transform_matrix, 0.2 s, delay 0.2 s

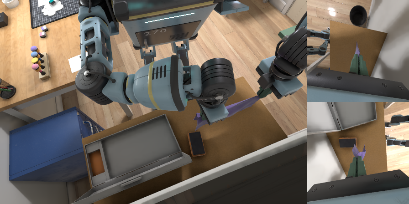R 497 54 168, 3 1 -100, -98 -19 -3, 2. L 455 256 167, 2 1 -100, 98 19 2, 2. Base. Camera 684 -78 717, -43 -4 -90, 14 98 -11
right matrix: 0.185 -0.982 0.027 0.497 -0.983 -0.185 0.011 0.054 -0.005 -0.029 -1.000 0.168; gripper: 0.002
left matrix: -0.188 0.982 0.019 0.455 0.982 0.188 0.005 0.256 0.002 0.019 -1.000 0.167; gripper: 0.002
base: 0.000 0.000 0.000

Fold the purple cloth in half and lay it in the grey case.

right matrix: 0.194 -0.978 0.075 0.526 -0.981 -0.193 0.018 -0.042 -0.004 -0.077 -0.997 0.171; gripper: 0.000
left matrix: -0.198 0.978 0.066 0.482 0.980 0.197 0.015 0.160 0.001 0.067 -0.998 0.170; gripper: 0.000
